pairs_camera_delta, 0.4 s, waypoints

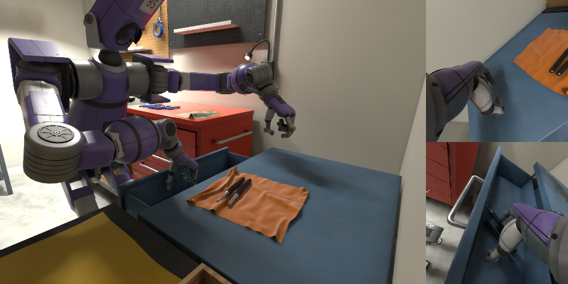R -108 153 793, -16 97 18, 80 2 60, 58, tips 15 -3 124, 15 96 125, 6 44 74, -10 40 66. L 211 -15 746, -2 96 28, -66 -22 72, 15, tips 17 -25 106, 17 -68 108, 7 -44 75, -10 -40 66. Base. Camera 1156, 1 -96 -28

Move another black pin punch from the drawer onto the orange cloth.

R: position x=+0 y=+23 z=+9 grip=-1 thumb thumb_x=+1 thumb_y=+0 thumb_z=+0 index index_x=+0 index_y=+0 index_z=+0 middle middle_x=+0 middle_y=+0 middle_z=+0 ring ring_x=+0 ring_y=+0 ring_z=-1 | L: position x=+0 y=+0 z=+0 rotation rx=-0.1 ry=+0.0 rz=+0.0 grip=+1 thumb thumb_x=+0 thumb_y=+0 thumb_z=+0 index index_x=+0 index_y=-1 index_z=+0 middle middle_x=+0 middle_y=+0 middle_z=+0 ring ring_x=+0 ring_y=+0 ring_z=+0 | base forward=+0 left=+0 turn_left=+0.0
